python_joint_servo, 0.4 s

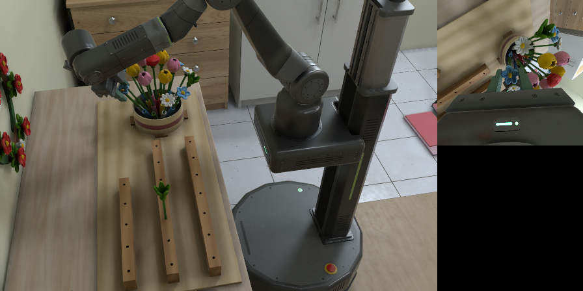R joints -12 44 63 -16 98 33, 584 -13 207, -35 -35 -87, -26 -86 45, 34. Torso joints 436. Base. Camera 505 1095 1030, -12 -71 -69, -98 17 0
arm.servo_j([-0.210, 0.775, 1.092, -0.273, 1.711, 0.584])
arm.gripper.move(0.034)
torso.move(0.436)
base.move(0.000, 0.000, 0.000)

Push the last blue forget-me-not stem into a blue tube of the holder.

arm.servo_j([-0.210, 0.778, 1.096, -0.285, 1.706, 0.578])
arm.gripper.move(0.032)
